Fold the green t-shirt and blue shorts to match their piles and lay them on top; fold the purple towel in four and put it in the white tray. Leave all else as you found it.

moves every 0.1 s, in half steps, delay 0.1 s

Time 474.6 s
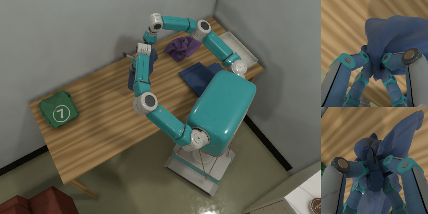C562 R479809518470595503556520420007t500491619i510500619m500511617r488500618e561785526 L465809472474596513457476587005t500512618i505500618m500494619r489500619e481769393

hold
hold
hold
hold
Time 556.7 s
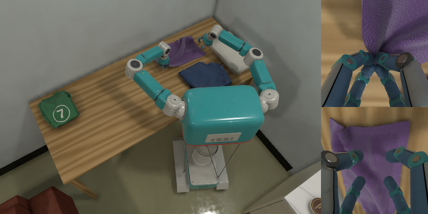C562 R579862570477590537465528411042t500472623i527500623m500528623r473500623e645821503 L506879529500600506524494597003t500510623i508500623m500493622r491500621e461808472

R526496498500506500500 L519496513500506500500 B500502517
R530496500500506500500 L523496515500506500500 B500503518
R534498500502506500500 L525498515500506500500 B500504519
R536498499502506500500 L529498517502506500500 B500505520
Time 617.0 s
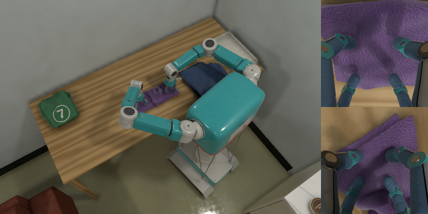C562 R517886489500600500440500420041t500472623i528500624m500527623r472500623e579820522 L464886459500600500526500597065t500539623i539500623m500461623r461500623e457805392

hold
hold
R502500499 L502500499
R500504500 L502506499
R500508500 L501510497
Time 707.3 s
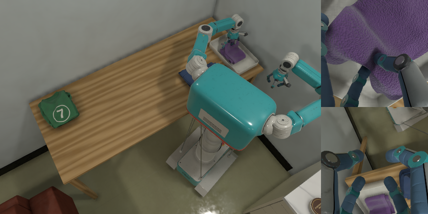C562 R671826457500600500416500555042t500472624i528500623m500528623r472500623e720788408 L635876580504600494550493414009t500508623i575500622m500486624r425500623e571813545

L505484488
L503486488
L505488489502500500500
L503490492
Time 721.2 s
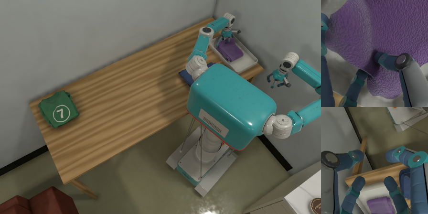C562 R671826457500600500416500555042t500472624i528500623m500528623r472500623e720788408 L628883591509599492549489414015t500510623i575500622m500481625r425500623e573816544

L505482491502500502500
L503482492502500502500
L503482492502500504500
L503484490502500504500
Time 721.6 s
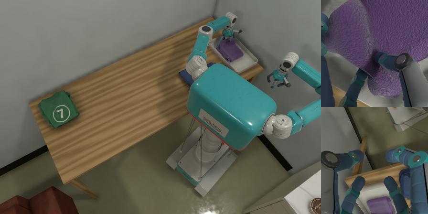C562 R671826457500600500416500555042t500472624i528500623m500528623r472500623e720788408 L629879590507600494550491414015t500510623i575500622m500481625r425500623e572815545

L505484489
L505482491502500502500
L505482491502500504500
L503484490502500504500
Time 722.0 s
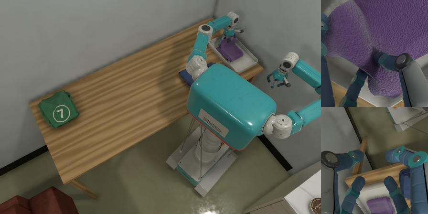C562 R671826457500600500416500555042t500472624i528500623m500528623r472500623e720788408 L630876588504600495550494414015t500510623i575500622m500481625r425500623e572813545

L503486490502500502500
L503486492502500502500
L503486492
L503490492500500502500
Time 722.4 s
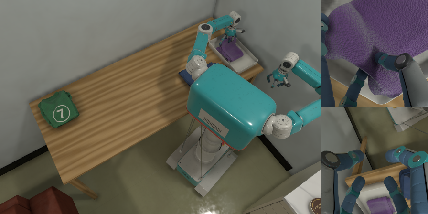C562 R671826457500600500416500555042t500472624i528500623m500528623r472500623e720788408 L631874587502600497550496413015t500510623i575500622m500481625r425500623e571811546

L501492494
L502494496
L500494498502500500500
hold
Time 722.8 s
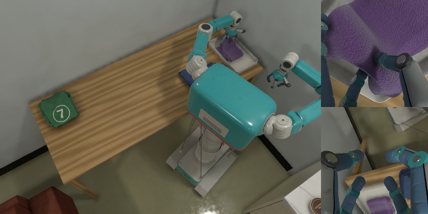C562 R671826457500600500416500555042t500472624i528500623m500528623r472500623e720788408 L631873586502600497550496413015t500510623i575500622m500481625r425500623e571811546

hold
hold
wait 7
L500494496
L501492494
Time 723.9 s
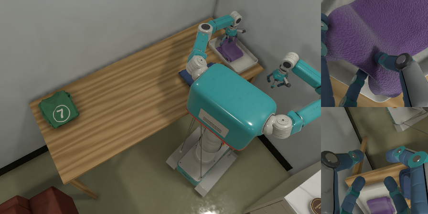C562 R671826457500600500416500555042t500472624i528500623m500528623r472500623e720788408 L631873586502600497550497413015t500510623i575500622m500481625r425500623e571811546

L501490494
L503490492
L505488489
L505486489
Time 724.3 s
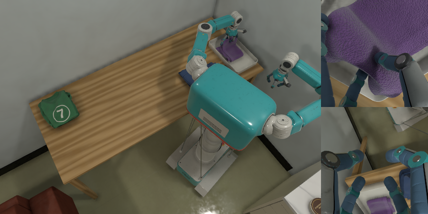C562 R671826457500600500416500555042t500472624i528500623m500528623r472500623e720788408 L632872584502600498550497413015t500510623i575500622m500481625r425500623e570810546

L505484488502500502500
L507482485
L507480483
L508480481
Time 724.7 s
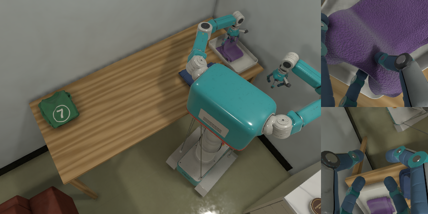C562 R671826457500600500416500555042t500472624i528500623m500528623r472500623e720788408 L634869582501600499550498413015t500510623i575500622m500481625r425500623e570809546

L510478479
L510478479
L510476479502500502500
L510476479
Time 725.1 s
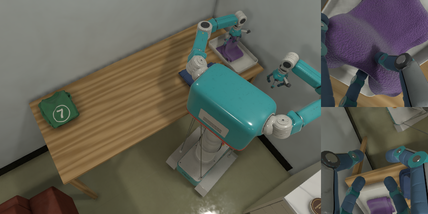C562 R671826457500600500416500555042t500472624i528500623m500528623r472500623e720788408 L636865578501600499550499413015t500510623i575500622m500481625r425500623e570807547

L512478479
L510478477
L510476477
L510476479
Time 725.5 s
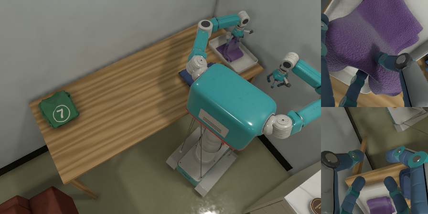C562 R671826457500600500416500555042t500472624i528500623m500528623r472500623e720788408 L638860573500600500550500413015t500510623i575500622m500481625r425500623e570805547

L512476479
L512476477
L510476477
L510476479
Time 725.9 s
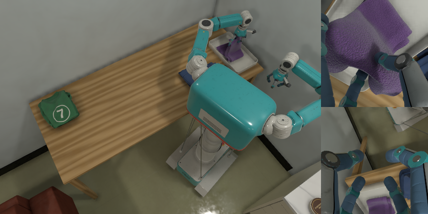C562 R671826457500600500416500555042t500472624i528500623m500528623r472500623e720788408 L641856569500600500550500413015t500510623i575500622m500481625r425500623e571803546

L510476479
L512476477
L512478477
L512480477
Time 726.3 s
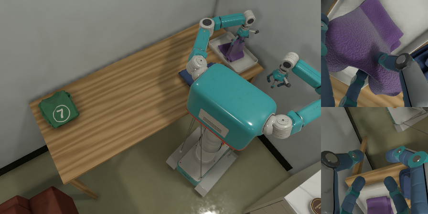C562 R671826457500600500416500555042t500472624i528500623m500528623r472500623e720788408 L643851564500600499550500413015t500510623i575500622m500481625r425500623e573801546

L512482477
L512482475
L512484473
L512486473
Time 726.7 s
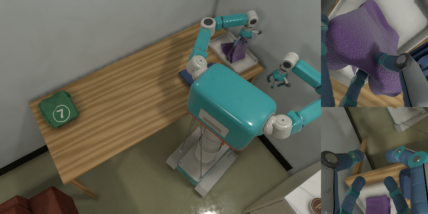C562 R671826457500600500416500555042t500472624i528500623m500528623r472500623e720788408 L646848559500600500550500413015t500510623i575500622m500481625r425500623e574799546

L514486473
L514486473
L512492475
L510496477
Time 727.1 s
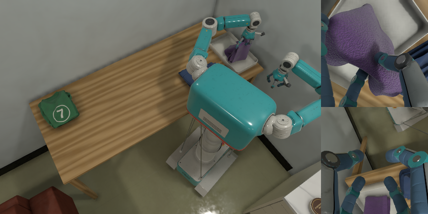C562 R671826457500600500416500555042t500472624i528500623m500528623r472500623e720788408 L649846554500600500550500413014t500509623i575500622m500482625r425500623e577798545

L510502479
L508504481
L507508485
L505508488
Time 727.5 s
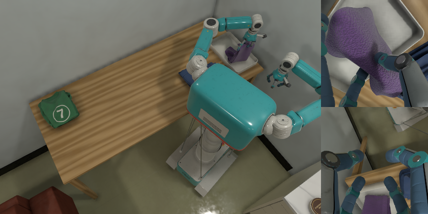C562 R671826457500600500416500555042t500472624i528500623m500528623r472500623e720788408 L651847550500600500550500413014t500509623i575500622m500482625r425500623e579799544

L505508489
L503506492
L501504492
L501502494
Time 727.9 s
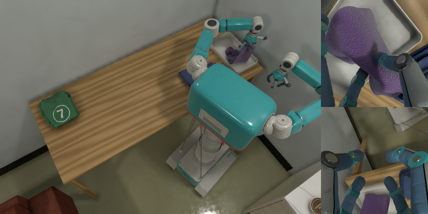C562 R671826457500600500416500555042t500472624i528500623m500528623r472500623e720788408 L653849548500600499550500413014t500509623i575500622m500482625r425500623e580800544

hold
L500498498
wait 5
L498494500
L496488502
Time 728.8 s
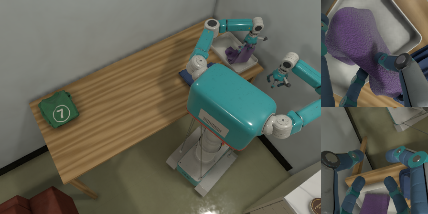C562 R671826457500600500416500555042t500472624i528500623m500528623r472500623e720788408 L653850547500600499550500413014t500509623i575500622m500482625r425500623e580800544

L494482505
L495478507
L493474509
L491472509
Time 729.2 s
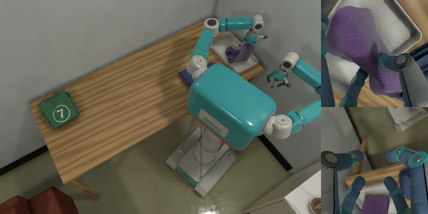C562 R671826457500600500416500555042t500472624i528500623m500528623r472500623e720788408 L652847548500600500550500413014t500509623i575500622m500482625r425500623e580799544

L491470509
L491470511
L491470511
L491470511
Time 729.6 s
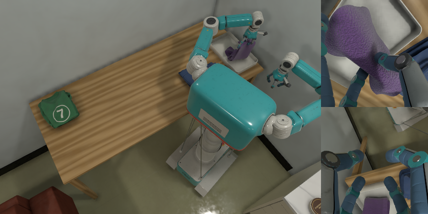C562 R671826457500600500416500555042t500472624i528500623m500528623r472500623e720788408 L650841551500600500550500413014t500509623i575500622m500482625r425500623e578796544

L491468509
L491468509
L491470509
L491470511
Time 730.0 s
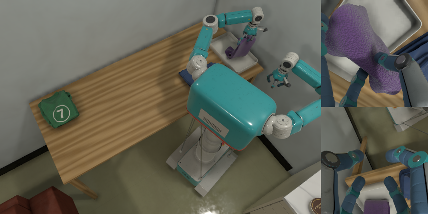C562 R671826457500600500416500555042t500472624i528500623m500528623r472500623e720788408 L649835553500600500550500413014t500509623i575500622m500482625r425500623e577793545

L493472509
L493476507
L494482505
L496488502
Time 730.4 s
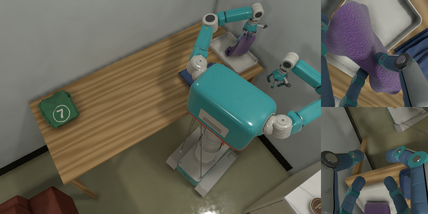C562 R671826457500600500416500555042t500472624i528500623m500528623r472500623e720788408 L647830556500600500550500413014t500509623i575500622m500482625r425500623e577790545

L498492500
hold
hold
hold
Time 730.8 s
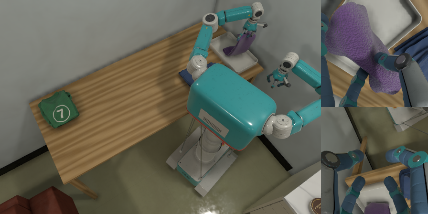C562 R671826457500600500416500555042t500472624i528500623m500528623r472500623e720788408 L647829556500600500550500413014t500509623i575500622m500482625r425500623e577790544

hold
hold
hold
hold
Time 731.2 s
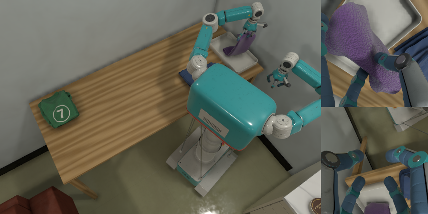C562 R671826457500600500416500555042t500472624i528500623m500528623r472500623e720788408 L647829556500600500550500413014t500509623i575500622m500482625r425500623e577790544

hold
hold
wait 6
L498494500502500500500
L496492502
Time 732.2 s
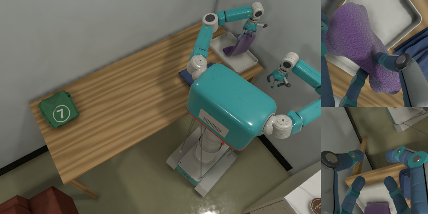C562 R671826457500600500416500555042t500472624i528500623m500528623r472500623e720788408 L647829556500600500550500413014t500509623i575500622m500482625r425500623e577790544

L494488505504500502500
L494484505
L495482507504500504500
L493480509506500503500
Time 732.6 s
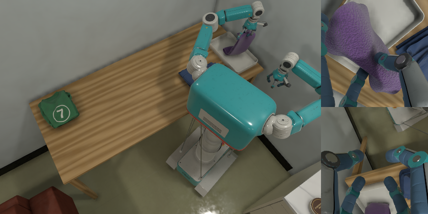C562 R671826457500600500416500555042t500472624i528500623m500528623r472500623e720788408 L646827557499600502550502414014t500509623i575500622m500482625r425500623e576788544

L491476511509500505500e502478496
L489474513509500505500e502474496
L489470515509500505500e497474494
L487470515511500505500e495470494
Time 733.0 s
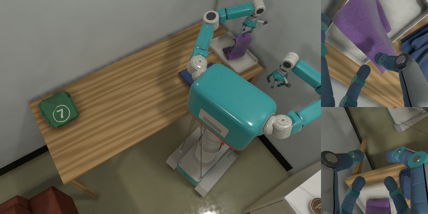C562 R671826457500600500416500555042t500472624i528500623m500528623r472500623e720788408 L645823560495600508550509414013t500509623i575500622m500483624r425500623e577784544

L488470517511500505500e499468494
L487470515509500505500e501474494
L489470515509500505500
L488470517511500505500e501476494
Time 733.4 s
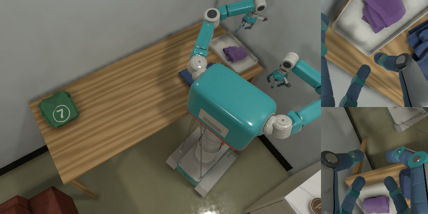C562 R671826457500600500416500555042t500472624i528500623m500528623r472500623e720788408 L642817564491598515549517415012t500509623i575500622m500483624r425500623e577778542

L488470517511500505500e499470492
L488468517511500505500e501474492
L487470515511500507500e503480492
L488472517509500507500e501478490
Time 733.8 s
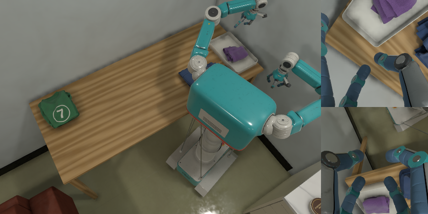C562 R671826457500600500416500555042t500472624i528500623m500528623r472500623e720788408 L640811569487597523548526416012t500509623i575500622m500483624r425500623e577773541

L490470517509500505500e501472488
L488470517511500505500
L488470517511500505500
L488472517509500505500
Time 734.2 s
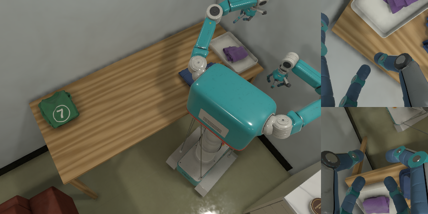C562 R671826457500600500416500555042t500472624i528500623m500528623r472500623e720788408 L637805573483594529547534419012t500509623i575500622m500483624r425500623e577768539

L488470517509500505500
L488470517511502505500
L488472517511500505500
L486472517509500505500
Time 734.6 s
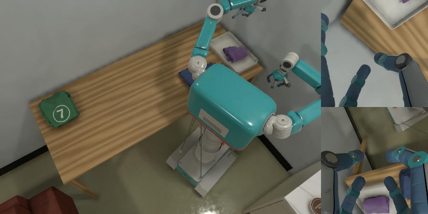C562 R671826457500600500416500555042t500472624i528500623m500528623r472500623e720788408 L635799577479591536545541421012t500509623i575500622m500483624r425500623e578765537

L488474517509500505500e503480490
L489474515509500505500e501478488
L489476513508500503500
L491480511506500503500
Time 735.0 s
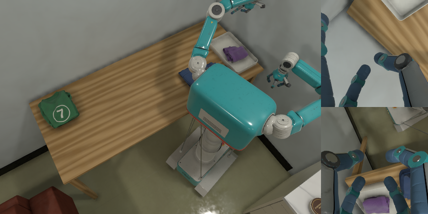C562 R671825457500600500416500555042t500472624i528500623m500528623r472500623e720788408 L633794581476588541544548424012t500509623i575500622m500483624r425500623e578761535

L491484511504500504500
L495486507504500502500
L494488505504500502500
L494490503
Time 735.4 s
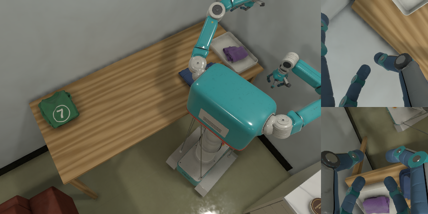C562 R671826457500600500416500555042t500472624i528500623m500528623r472500623e720788408 L631791584474586544543551426012t500509623i575500622m500483624r425500623e578760535

hold
hold
L498498500
hold
hold
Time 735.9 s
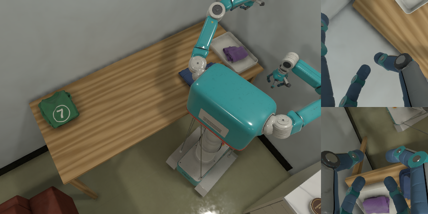C562 R671826457500600500416500555042t500472624i528500623m500528623r472500623e720788408 L631791584474585545543552426012t500509623i575500622m500483624r425500623e578760535

hold
L501502494
L503510492498500498500
L505518488494500497500
L509526485491500495500
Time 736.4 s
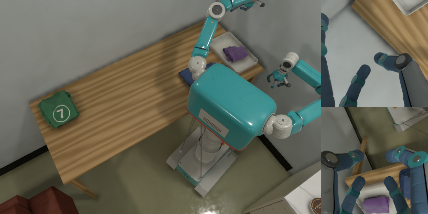C562 R671826457500600500416500555042t500472624i528500623m500528623r472500623e720788408 L631792583474586544543551425012t500509623i575500622m500483624r425500623e578760535

L512536481489500493500
L514542477487500493500
L514550475487500491500
L516552474485500491500
